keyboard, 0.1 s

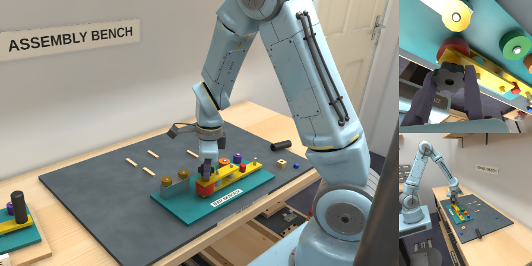R 46 519 854, 0 100 0, -1 0 100, 36. Base. Camera 622, 2 44 90, 100 -5 0

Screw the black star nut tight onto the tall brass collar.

> d3 f1 s1 e9 x10
